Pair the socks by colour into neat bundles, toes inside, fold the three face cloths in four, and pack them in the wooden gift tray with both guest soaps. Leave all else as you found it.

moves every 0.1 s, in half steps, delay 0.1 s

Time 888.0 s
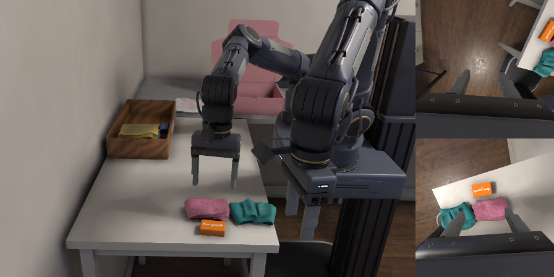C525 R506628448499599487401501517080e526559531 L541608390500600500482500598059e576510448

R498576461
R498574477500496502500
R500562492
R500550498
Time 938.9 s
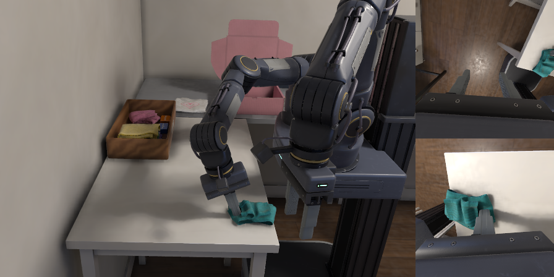C525 R522650455535594505407535487000e525577525 L541608391500600500482499598059e577510449

hold
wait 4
R502500502500500500510
R504500503500500500514
R506500501500500502500
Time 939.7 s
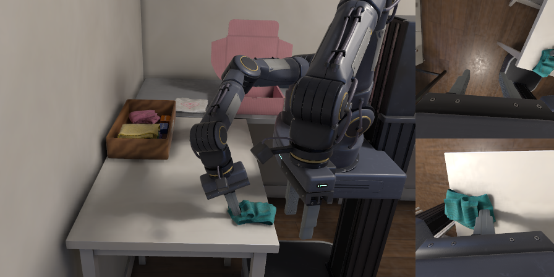C525 R521650455535594505407535487000e525577525 L541608391500600500482499598059e577510448

R508498502499500504521
R509498504499500506500
R509498504498500508518
R509498504498500510500
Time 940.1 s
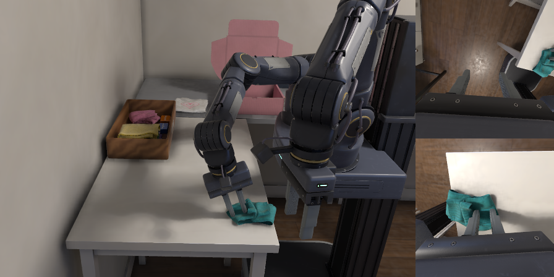C525 R523649455532595504406532487027e525575526 L541608391500600500482499598059e577510449

R509500504498500510507
R511498504498500510500
R511500504498500510500
R512500502498500508500
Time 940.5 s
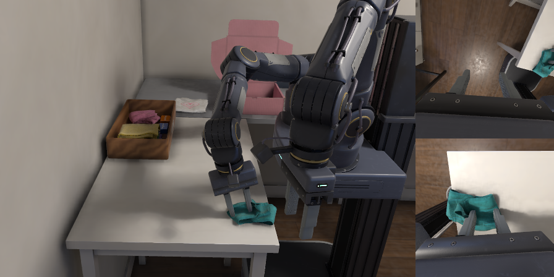C525 R524649456525597503404525486035e524571528 L541608391500600500482499598059e577510448

R510498502498500508500
hold
hold
hold
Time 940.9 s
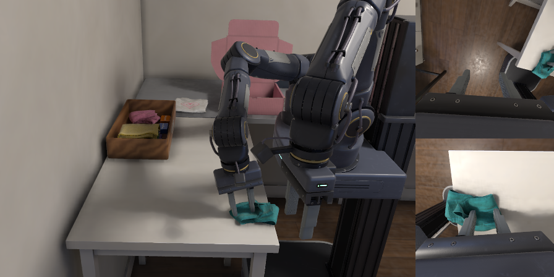C525 R526649456521598502403521486035e524568529 L541608391500600500482499598059e577510448

hold
hold
hold
R504500501
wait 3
R502498502502500490500
R500496502504500480507
